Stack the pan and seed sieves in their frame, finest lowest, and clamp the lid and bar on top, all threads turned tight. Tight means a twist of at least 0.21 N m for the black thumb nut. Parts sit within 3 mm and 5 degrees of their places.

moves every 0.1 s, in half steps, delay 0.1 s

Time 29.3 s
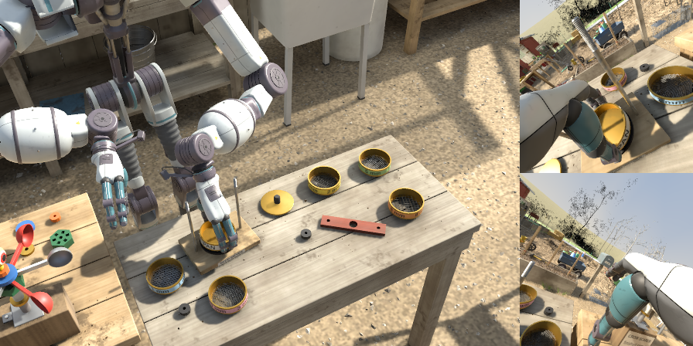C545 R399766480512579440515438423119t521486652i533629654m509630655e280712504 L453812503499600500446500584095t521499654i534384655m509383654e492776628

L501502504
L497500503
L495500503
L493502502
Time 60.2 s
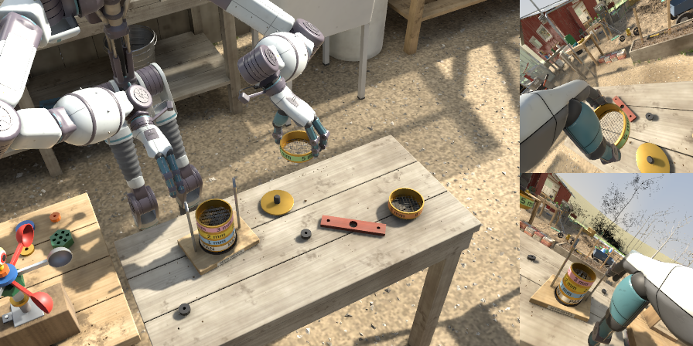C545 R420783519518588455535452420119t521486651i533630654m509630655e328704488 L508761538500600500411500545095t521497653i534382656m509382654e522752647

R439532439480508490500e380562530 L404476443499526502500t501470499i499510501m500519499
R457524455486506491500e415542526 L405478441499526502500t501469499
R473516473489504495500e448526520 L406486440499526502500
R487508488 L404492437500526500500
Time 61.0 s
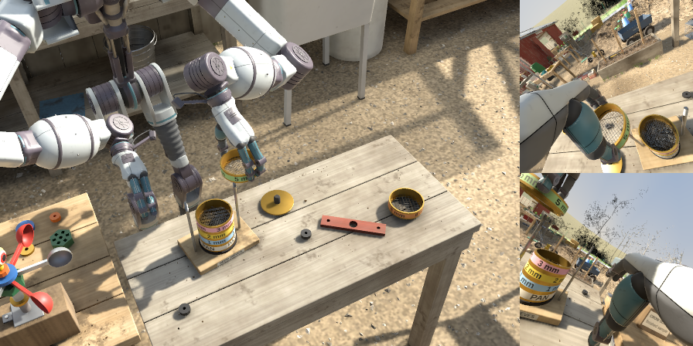C545 R408789506521579442527438426119t521486651i533630654m509630655e308713493 L468755513500600501434500575095t521497653i534383656m509382654e509754615

L423498451498520499500e468498446
R500500500 L445500466498514499500t501471499i498509501m500518499
L467498479499510502500
L486500491
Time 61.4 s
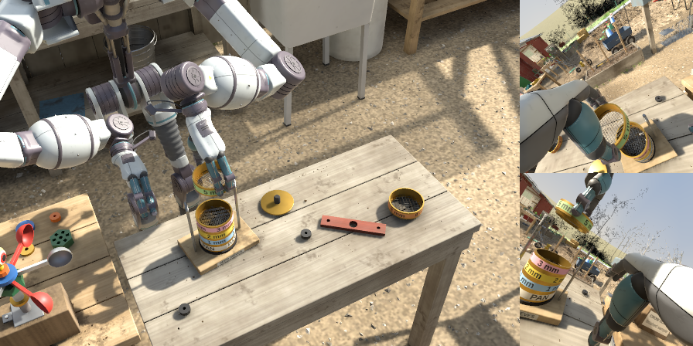C545 R408788506521579442527438426119t521486651i533630654m509630655e308713493 L453755504501600500444500583095t521498653i533383656m509382654e503753606

hold
hold
hold
Lt500472499i499509501m501518499
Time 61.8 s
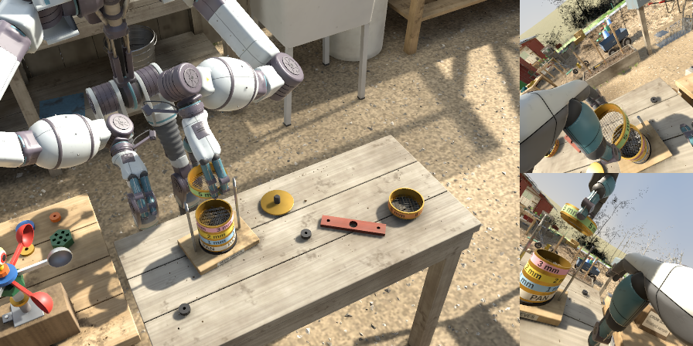C545 R408788506521579442527438426119t521486651i533630654m509630655e308713493 L452755503500600500445499584095t521498653i533382655m509382654e503753605

hold
Lt500473499m501517499
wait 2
L500506500
L498516499
L497538501
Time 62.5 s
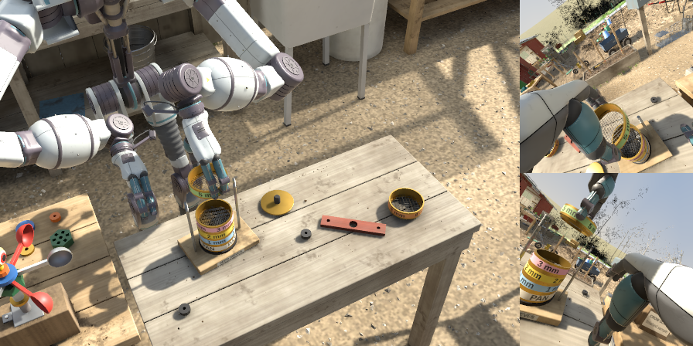C545 R408788506521579442527438426119t521486651i533630654m509630655e308713493 L452757503500600500445499584095t521498653i533382655m509382654e503754606

L499558502
L499580502t500474499i499508501e498528535
L499592502498500499500e496530539
L500586500
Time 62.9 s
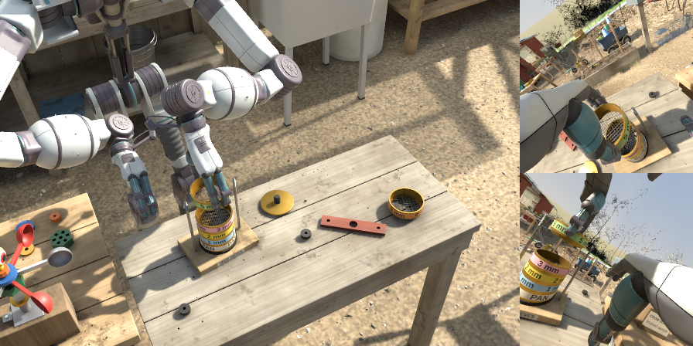C545 R408788506521579442527438426119t521486651i533630654m509630655e308713493 L452769504500600501445499583095t521498653i533382655m509382654e502758610

L502570501
L502546501
L499530502t500475500i499507501m500516499
L497520501
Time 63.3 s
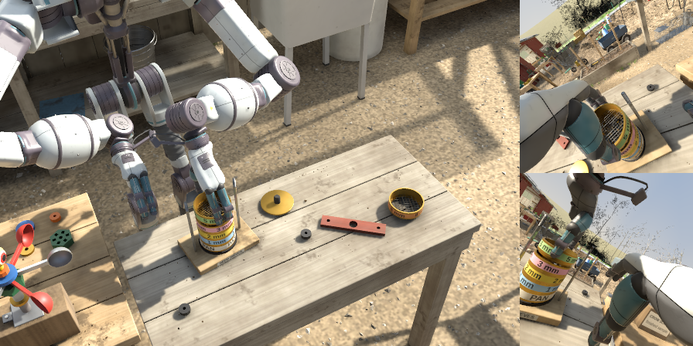C545 R408788506521579442527438426119t521486651i533630654m509630655e308713493 L452783504500600500445500583095t521498653i533382655m509382654e501764617

L500516500t500476500
L500510500t500475500
Lt500473499i499508501
Lt500471499i499509501m501517499
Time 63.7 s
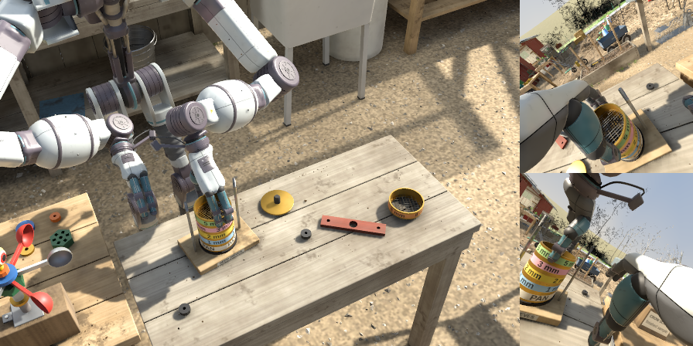C545 R408788506521579442527438426119t521486651i533630654m509630655e308713493 L452785504500600499445501583095t521498653i533382655m509382654e500764618

Lm501518499
Lt500472499
hold
Lt500473499i499508501m500517499
Lt500474500m500517500
hold
Lt500476500i498507501m500516500
hold
Lt500474499i499508501m501517499
Lt500473499i499509501
Lm501518499
hold
Lt500484501i499505501m500511500
L497502501t500497500i500501500m500502500
Lt500501500i500499500m500499500
L497500501
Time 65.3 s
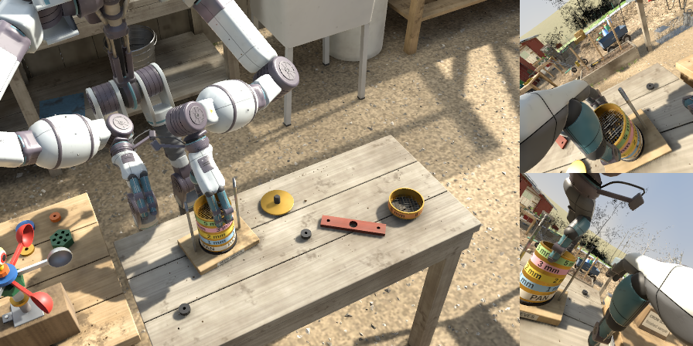C545 R408788506521579442527438426119t521486651i533630654m509630655e308713493 L452785504500600499445501583097t521499653i534382655m509381654e500765618

Li500499500m500499500
L500498500t500501500i500499500
L500492500t500504500i500499501m500496500
L500482500t501510500i500495500m500492500
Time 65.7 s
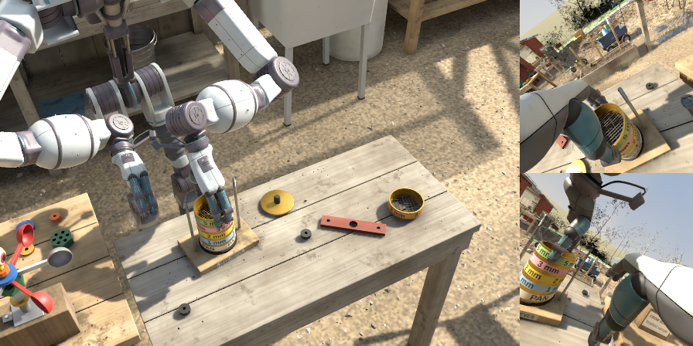C545 R408788506521579442527438426119t521486651i533630654m509630655e308713493 L452784504500600500445500583102t521501653i534379655m509379654e500764618

L500468500t501505500m500498500e507484485
L500446500t500504500i500494498m500498500e509476478
L515434492500498500500t500504499i500495498m500497500
L545444476500492500500
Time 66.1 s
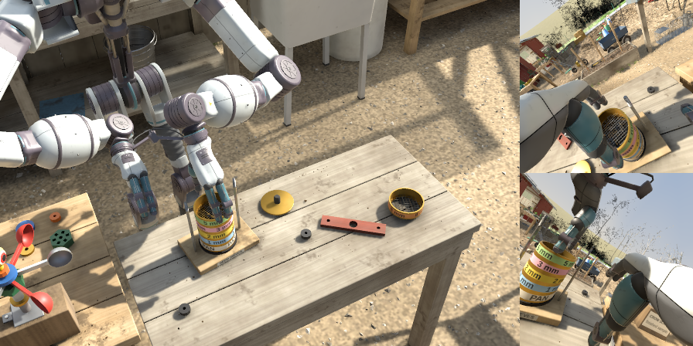C545 R408788506521579442527438426119t521486651i533630654m509630655e308713493 L453774503500600499445501583115t521509653i534373654m509374654e502760614

L576466463502488501500t500503500m500498501
L593484456502484501500i500499500
L601496456500484500500m500501500e521474492
L602504460499482497500e521476498
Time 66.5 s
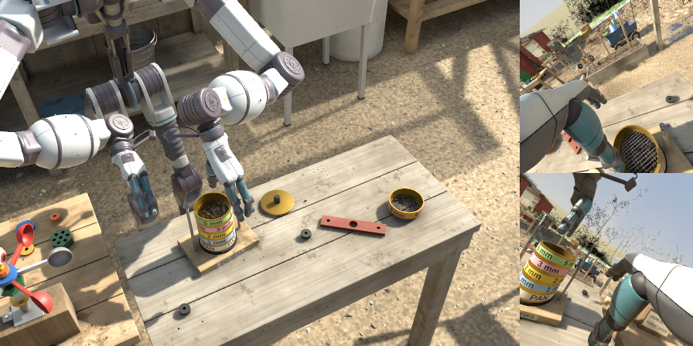C545 R408788506521579442527438426119t521486651i533630654m509630655e308713493 L470770495499600501436499577119t521512652i534370653m509372655e505755611

L606506470499482497500i500502501
L606510482498482499500
L607518498498482499500
L607524514498482499500
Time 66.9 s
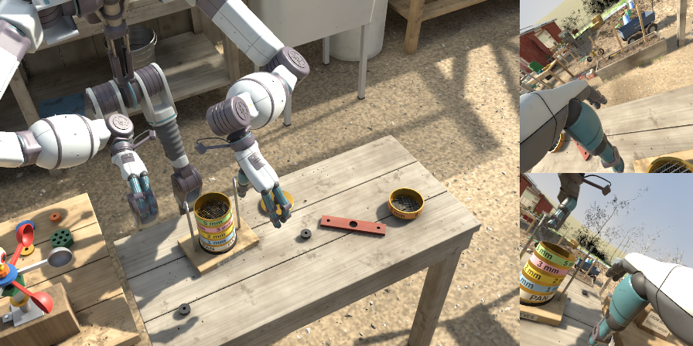C545 R408788506521579442527438426119t521486651i533630654m509630655e308713493 L489771490499600501428499570119t521512652i534372654m509372654e508752612

L605526526499482497500e529496542
L600530535501484498500e529496549
L596532540500484500500e526500552
L596530542498484499500e521500553
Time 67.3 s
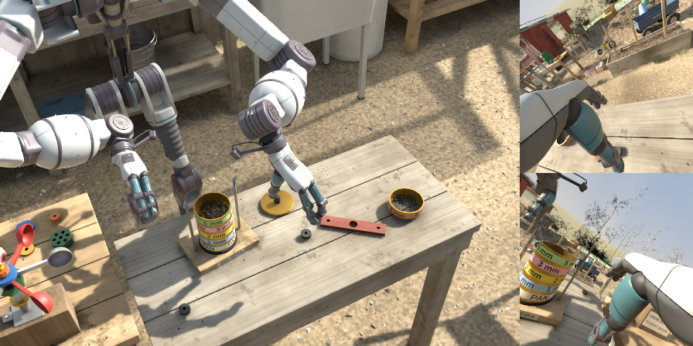C545 R408788506521579442527438426119t521486651i533630654m509630655e308713493 L510777496500600501420499560119t521512652i534372654m509372654e513752620

L597532545499482497500e520500550
L597530545501482498500e519498548
L595534544500484500500e518498543
L596532542500484500500e517496541
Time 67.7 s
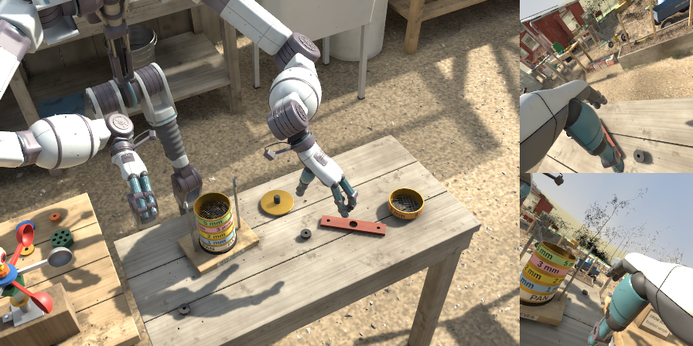C545 R408788506521579442527438426119t521486651i533630654m509630655e308713493 L533784505500600500413500549119t521512652i534372654m509372654e519751632

L596530542500484500500e514496538
L595530544501484498500e512496535
L595532544501484498500e513496533
L596530542499482497500e512494529
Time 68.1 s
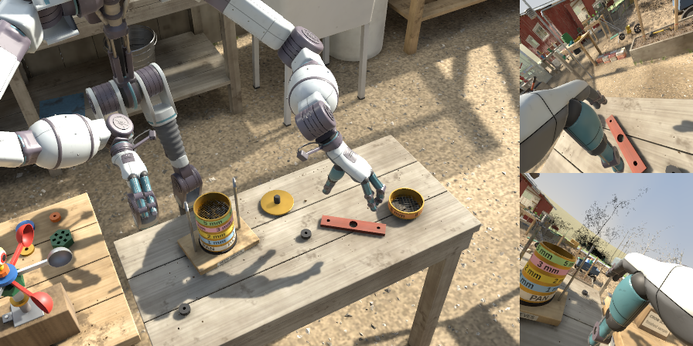C545 R408788506521579442527438426119t521486651i533630654m509630655e308713493 L553791514500600501408500538119t521512652i534372654m509372654e522751640

L596530542498482499500
L597530545498484499500
L595534544500484500500
L595532544501484498500
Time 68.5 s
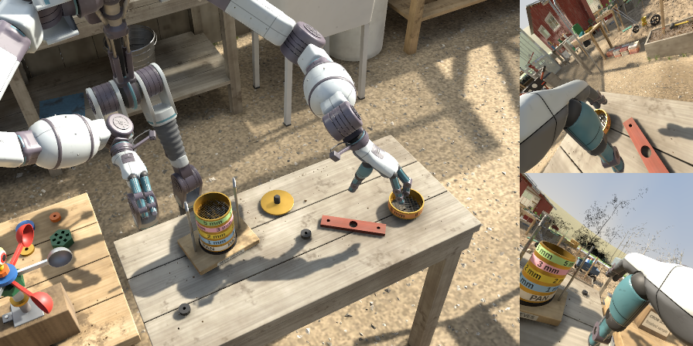C545 R408788506521579442527438426119t521486651i533630654m509630655e308713493 L573797523499600500404499527119t521512652i534372654m509372654e523749644

L592528541501484498500e508490507
L582526538501486498500e509488505
L566522531499488497500
L546514520499492497500
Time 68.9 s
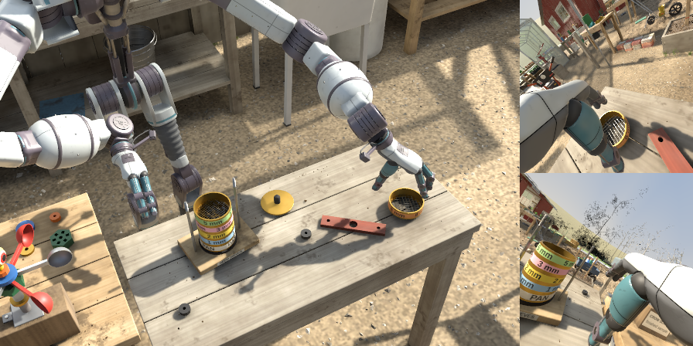C545 R408788506521579442527438426119t521486651i533630654m509630655e308713493 L590803530499600500401499517119t521512652i534372654m509372654e525748645

L526508512
L510502503501498498500
hold
hold
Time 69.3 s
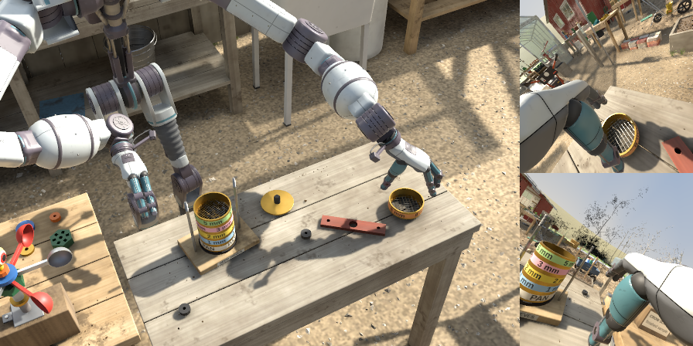C545 R408788506521579442527438426119t521486651i533630654m509630655e308713493 L594804532500600500401500514119t521512652i534372654m509372654e525747644

L500500500
hold
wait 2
L498510499
L498520499
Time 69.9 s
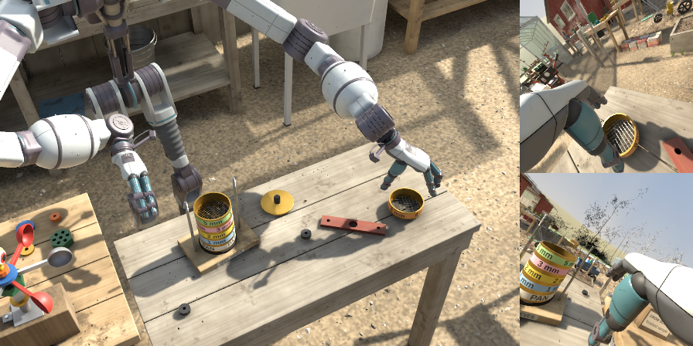C545 R408788506521579442527438426119t521486651i533630654m509630655e308713493 L594804532501600500401501515119t521512652i534372654m509372654e525748644

L496536499
L499546497
L500552500
L500546500t500496501i500502500m500502500
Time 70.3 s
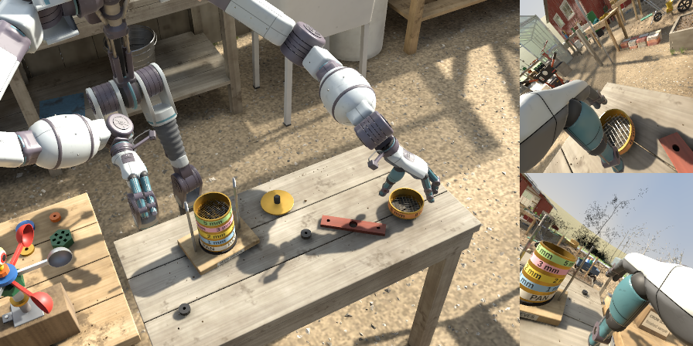C545 R408788506521579442527438426119t521486651i533630654m509630655e308713493 L593813531500600500401500515119t521512652i534372654m509372654e522751643

L500536500t500493501i500505500m500506500
L498524499t500490501i500508500m500509500
L499512502t500490500i500509500m500510500
Lt500497500i500505500m500505500
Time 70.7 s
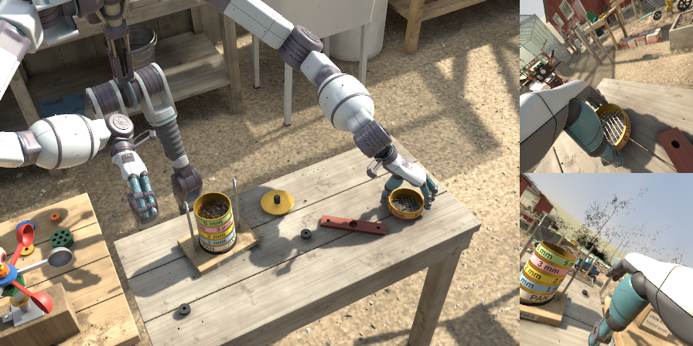C545 R408788506521579442527438426119t521486651i533630654m509630655e308713493 L593818531500600500401500514100t521502654i534381655m509380654e521752642

Li500505500m500499500
Lt500487501i500506501m500506500
Lt501470501i499512502m499514500
Lt502457498i499518501m499520499
Lt502460498i498519501
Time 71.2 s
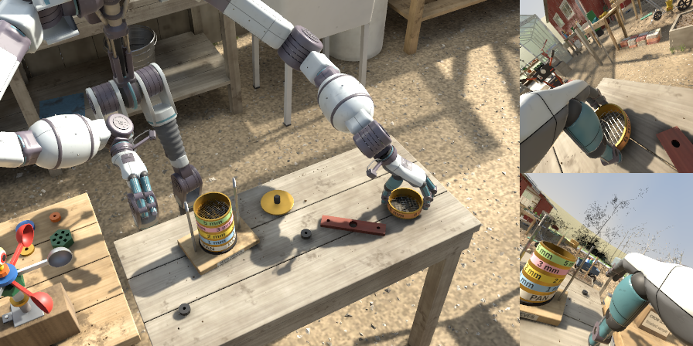C545 R408788506521579442527438426119t521486651i533630654m509630655e308713493 L593819531500600500401500514096t521499654i534383655m509383654e521752642

Lt502460497i499520500m500521498
hold
hold
Li498520501
hold
Lt501462498i498519501m500520499
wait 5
L500490500
L498474499e511488505
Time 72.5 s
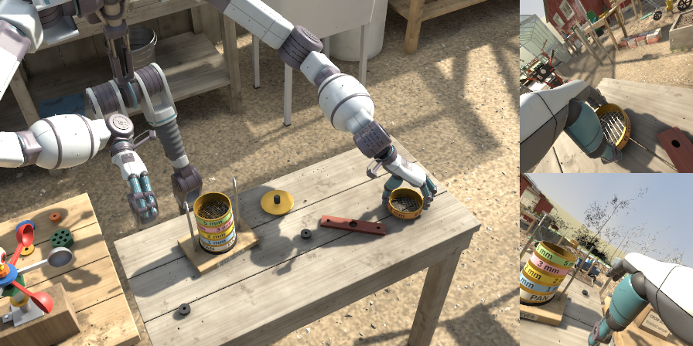C545 R408788506521579442527438426119t521486651i533630654m509630655e308713493 L593819531500600500401500514095t522498654i534384655m509383654e521752642

L489450496500502500500
L471434491499506502500t500461498
L441432482499510502500
L419440477500514500500
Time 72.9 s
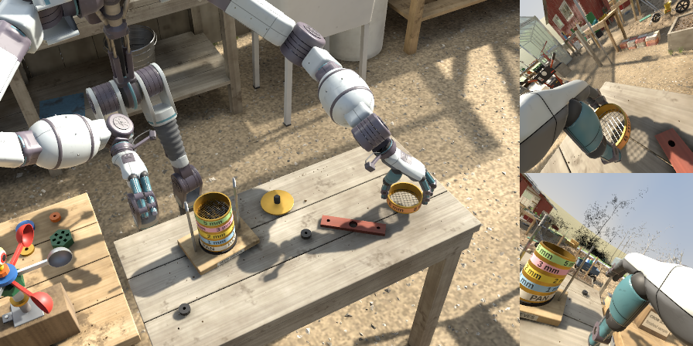C545 R408788506521579442527438426119t521486651i533630654m509630655e308713493 L589808530500600500401500517095t521498654i534384655m509383654e523750645

L404448472502518501500e504498516
L402448472502518501500e503496509
L402448472501518503500e501498503
L401450474501518503500e499500497
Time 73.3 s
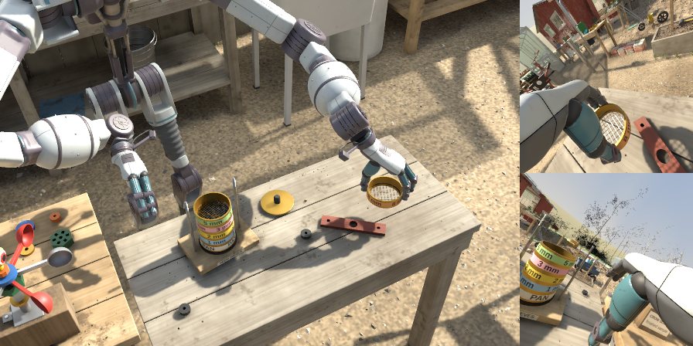C545 R408788506521579442527438426119t521486651i533630654m509630655e308713493 L570796525501600500404501529095t521498654i534384655m509383654e524750648

L401450474501518503500e498500493
L402448472499518502500e498498487
L402448472499518502500e498500480
L402450472501518503500e497500476
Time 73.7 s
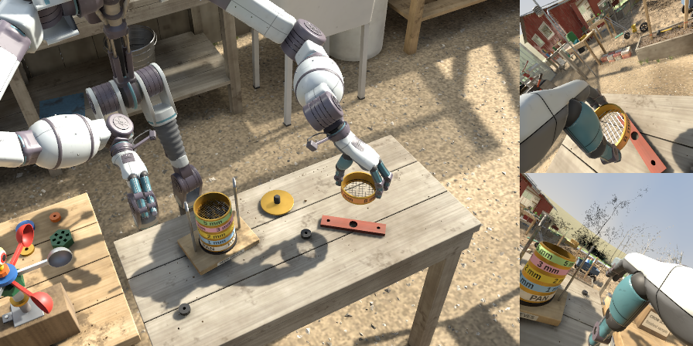C545 R408788506521579442527438426119t521486651i533630654m509630655e308713493 L550786520501600499409501541095t521498654i534384655m509383654e523750646

L400448471501518503500e495498469
L401446469502518501500e494496465
L402446472502518501500e493498462
L402450472501516503500e492500458
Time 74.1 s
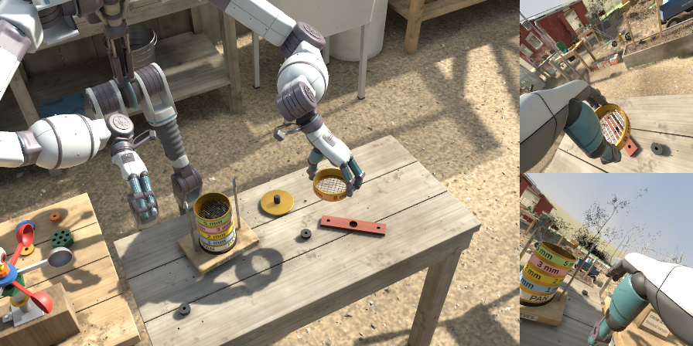C545 R408788506521579442527438426119t521486651i533630654m509630655e308713493 L530775515501600500415501552095t521499654i534384655m509383654e522749640

L402448472499516502500e491498455
L399450473499518502500e488496452
L398454477502518501500e484498451
L396456476502518501500t502460497i498520501e482498449
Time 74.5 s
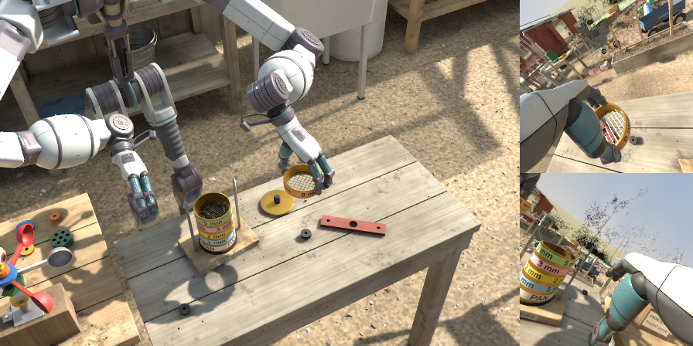C545 R408788506521579442527438426119t521486651i533630654m509630655e308713493 L509765510500600499422501562095t521499654i534384655m509383654e520749630

L393464480502518501500e480500450
L393468482499518502500e478502449
L391476485499518502500
L390482489502518501500
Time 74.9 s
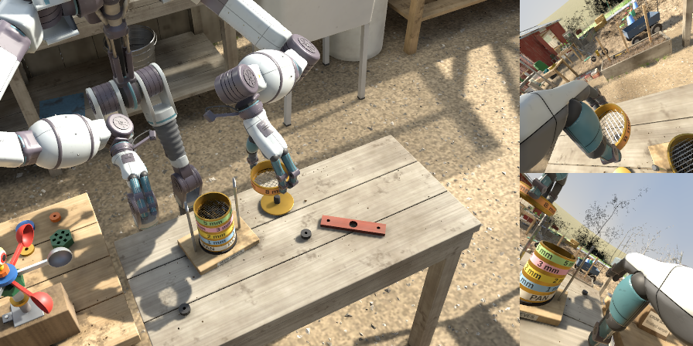C545 R408788506521579442527438426119t521486651i533630654m509630655e308713493 L487758506500600500430501572095t521498654i534384655m509383654e515750620

L388484489500518500500
L388488491499518502500e467506452
L397498495501516503500
L413498498502514501500
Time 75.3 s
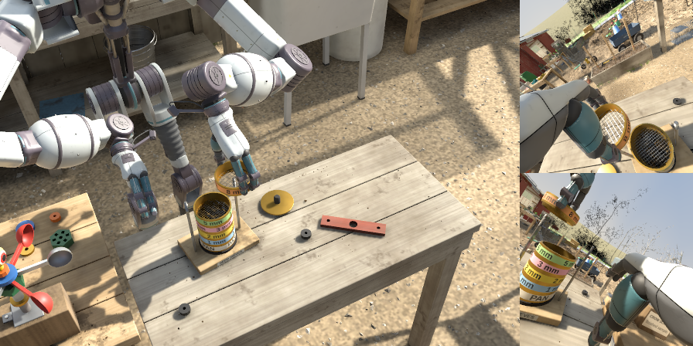C545 R408788506521579442527438426119t521486651i533630654m509630655e308713493 L464755504500600500440500580095t521498654i534384655m509383654e508751610

L438500498500510500500
L461500498500506500500
L484498499
L494498500
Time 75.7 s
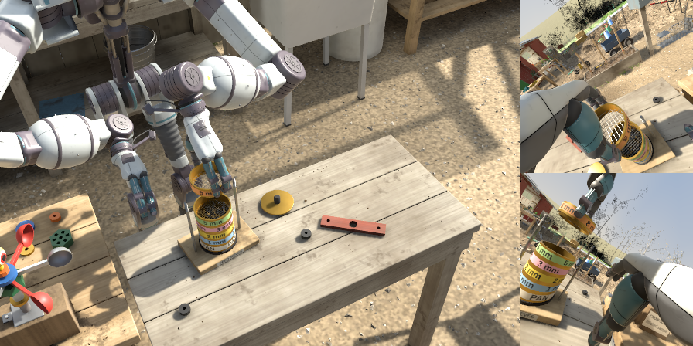C545 R408788506521579442527438426119t521486651i533630654m509630655e308713493 L453755504501600500445500583095t521498654i534384655m509383654e504752606

hold
hold
L500500500
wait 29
L500508500
L501520498
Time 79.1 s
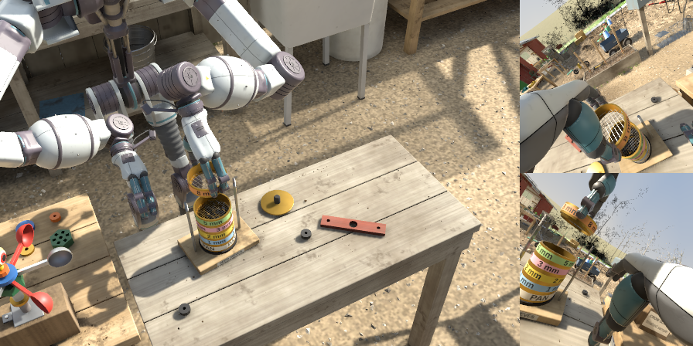C545 R408788506521579442527438426119t521486651i533630654m509630655e308713493 L452755504500600500445500583095t521498654i534384655m509383654e504753606

L501540498
L501554498e501518525
L500568500e501522530
L502570501
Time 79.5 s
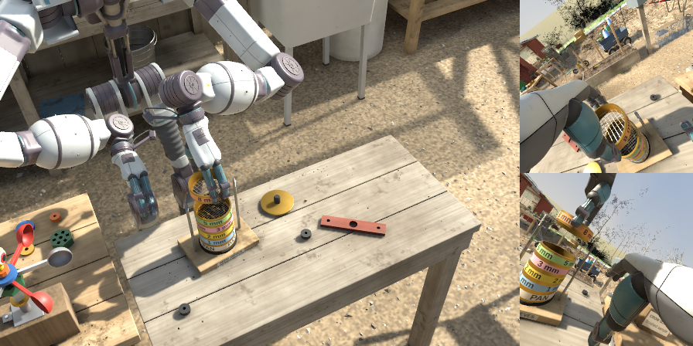C545 R408788506521579442527438426119t521486651i533630654m509630655e308713493 L452764504500600500445500584095t521498654i534384655m509383654e504756610

L499562502
L500540500
L500526500
L502522501
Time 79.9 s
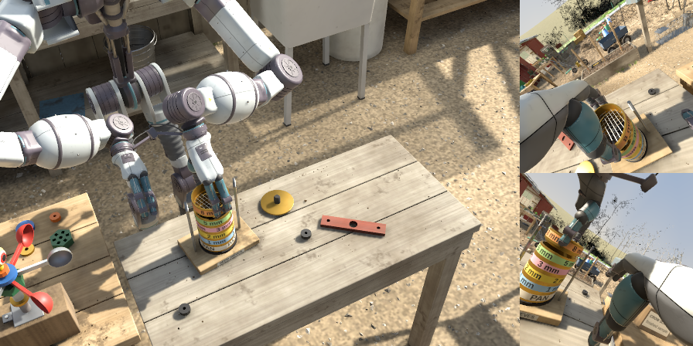C545 R408788506521579442527438426119t521486651i533630654m509630655e308713493 L452775504500600500445500583095t521498654i534384655m509383654e502760614

L500516500
L500512500
hold
hold
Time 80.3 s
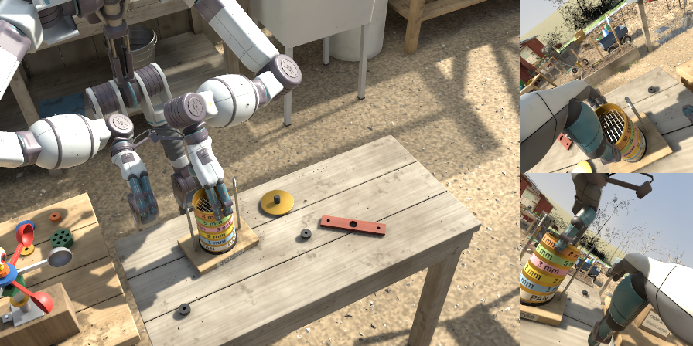C545 R408788506521579442527438426119t521486651i533630654m509630655e308713493 L453777504501600500445501583095t521498654i534384655m509383654e502761615

Lt503462498i498520501
hold
hold
hold
hold
Lt502460498
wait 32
Lt501461497m501521498
hold
hold
L497506501
hold
hold
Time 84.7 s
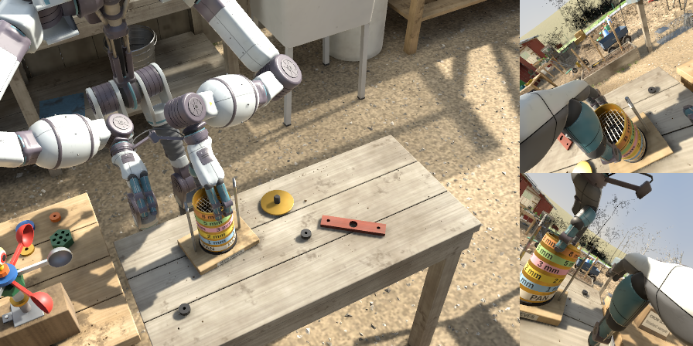C545 R408788506521579442527438426119t521486651i533630654m509630655e308713493 L453777504501600500445501583095t521498654i534384655m509383654e502761615

Lt501462498m501520499
hold
Lt501464498i498519501m500519499
Lt501462498m500520499
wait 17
L497504501t500476500i499512501m500512499
L497502503t500496500i500502500m500502500
Lt500501500i500499500m500499500
hold
L500500500t500500501i500499500m500499500
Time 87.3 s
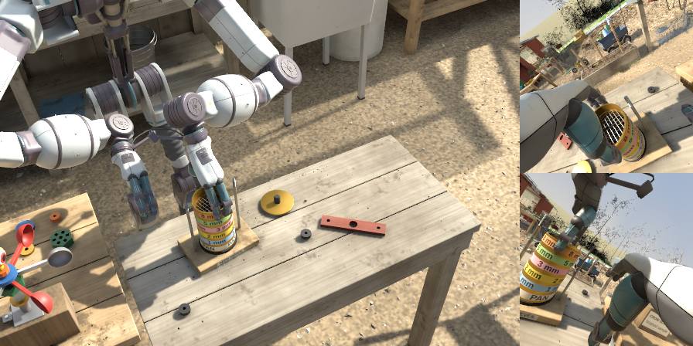C545 R408788506521579442527438426119t521486651i533630654m509630655e308713493 L452778504501600500445501583099t521501653i534382655m509381654e502761615

L500496500i500499500
L500486500t500503500i500496500m500496500
L500474500i500502500m500502500
L500450500t500503499i500507500m500507500e510478482
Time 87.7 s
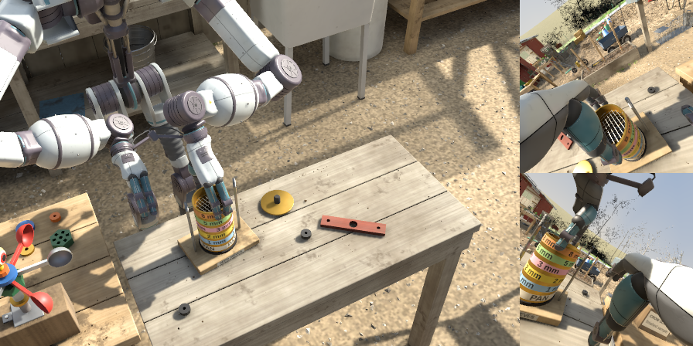C545 R408788506521579442527438426119t521486651i533630654m509630655e308713493 L452775504500600500445500583104t521503654i534379655m509379654e502760614

L502430501i500511500m500511500e512470474
L514410509i500511500m500511500e519464479
L528414523502502501500i500511500m500511500e527466494
L553442544i500511500m500511500e542476532
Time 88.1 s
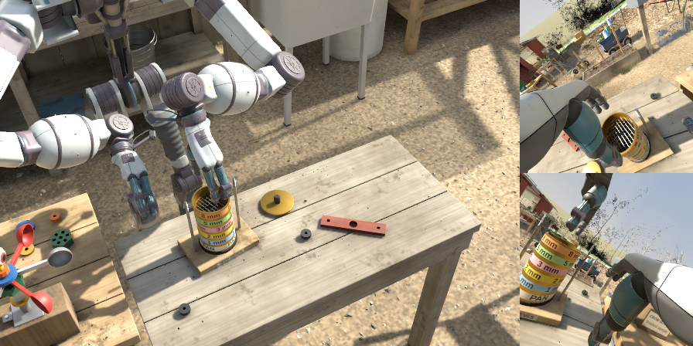C545 R408788506521579442527438426119t521486651i533630654m509630655e308713493 L455758506500600500445500584091t521505653i534394655m509393654e506753610

L572480560i500511500m500511500e552490570
L583514570500502500500i500511500m500511500
L581532569t500492501i500502500m500502500
L578546566502502501500t501474501i499508499m500507498
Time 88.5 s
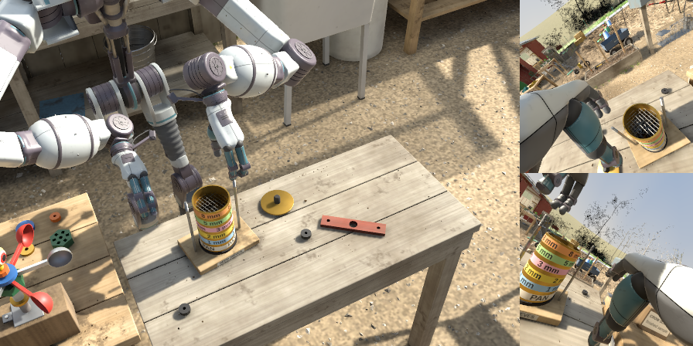C545 R408788506521579442527438426119t521486651i533630654m509630655e308713493 L471759519500600500447501585078t521503653i534406655m509405654e516753628

L577550563502502501500t500497500i500502500m500502500
L573558560500502500500t500501499i500503500m500504500e532492619
L568566559500502500500t500505499m500501501
L561576552500502500500t500495499
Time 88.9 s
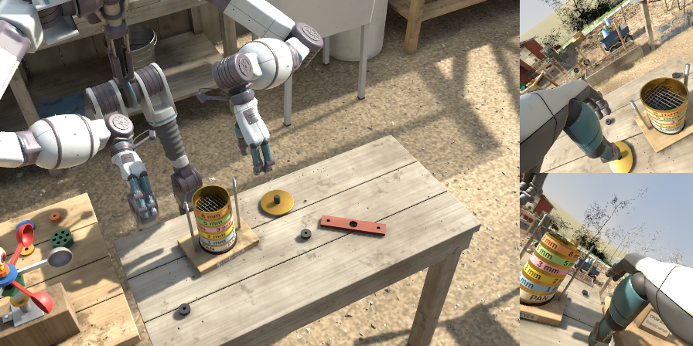C545 R408788506521579442527438426119t521486651i533630654m509630655e308713493 L486770531500600500448500585067t521496653i534408654m509408654e523752652

L553586546500502500500t500491500
L541596536500502500500t500489500
L532600526500502500500t500489500
L520596517500502500500t500489500e492510546
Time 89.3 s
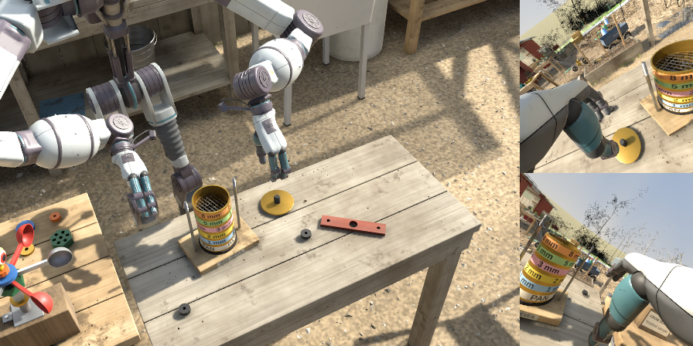C545 R408788506521579442527438426119t521486651i533630654m509630655e308713493 L495789539500600500449500586055t521484653i534409654m509408654e523753669

L512584510500502500500t501489499i499505499m500505499
L506560506t502477496i499512498m499512497
L501538503t500499500i500499500m500499500
L500518500t499504501
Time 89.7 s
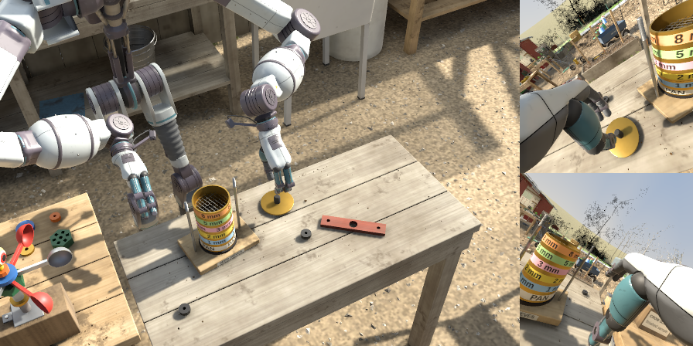C545 R408788506521579442527438426119t521486651i533630654m509630655e308713493 L496802540500600500450500587030t523466651i533416653m508416652e521755673

hold
hold
Lt500501500
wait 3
L500508500
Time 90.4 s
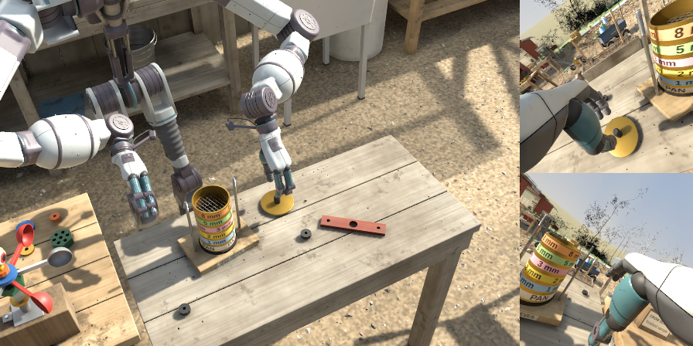C545 R408788506521579442527438426119t521486651i533630654m509630655e308713493 L496803540500600500450500587046t521475653i534409654m509409654e520755673

L499520502
L499536502
L499546502
L499550502
